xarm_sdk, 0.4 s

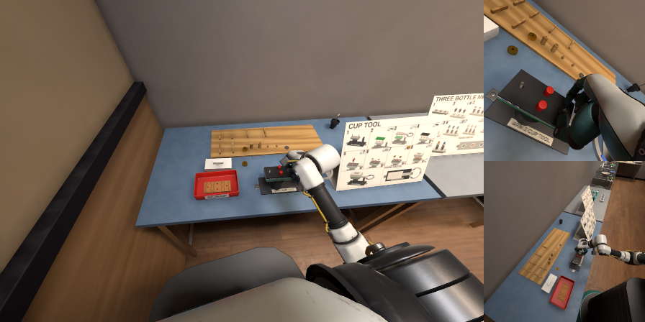R 413 -322 103, 1 5 -100, 99 -17 0, 9, tips 18 30 107, 18 63 108, 6 45 63, -10 42 57, -22 42 51. Base. Head -15 50. Camera 65 -24 663, 62 -16 -77, -26 -97 0
arm.set_servo_cartesian([413.0, -321.7, 103.5, 179.9, -2.8, 80.3])
arm.set_gripper_position(77)
arm.move_thumb(18.0, 30.0, 106.7)
arm.move_index(18.4, 62.8, 107.8)
arm.move_middle(6.2, 44.7, 63.3)
arm.move_ring(-10.2, 42.1, 56.8)
arm.move_little(-21.8, 41.6, 51.5)
base.move(0.0, 0.0, 0.0)
head.move(-15.1, 50.0)

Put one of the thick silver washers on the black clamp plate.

arm.set_servo_cartesian([412.8, -321.7, 102.3, 180.0, -2.8, 80.3])
arm.set_gripper_position(153)
arm.move_thumb(17.4, 23.5, 106.5)
arm.move_index(17.8, 69.8, 107.6)
arm.move_middle(6.2, 44.2, 64.8)
arm.move_ring(-10.1, 41.3, 57.8)
arm.move_little(-21.1, 40.8, 52.0)
base.move(0.0, 0.1, 0.0)
